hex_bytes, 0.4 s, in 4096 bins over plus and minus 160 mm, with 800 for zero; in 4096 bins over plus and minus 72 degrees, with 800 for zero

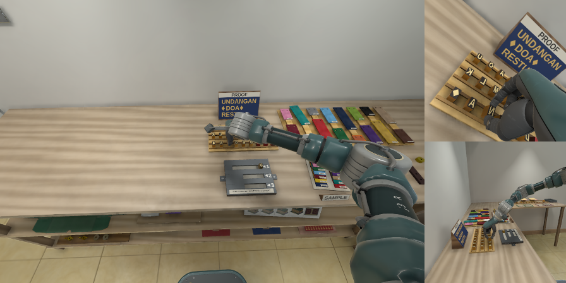R 71 602 487, -1 100 0, -3 0 100, 6, tips 15 31 124, 16 60 125, 6 44 72, -10 40 64, -21 39 58. Base. Camera 650, 0 78 62, 100 0 0

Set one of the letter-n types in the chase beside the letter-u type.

67F640746799806800FFF8028107FC8008008008018047CD8017FF7CE80A8087E2800800800
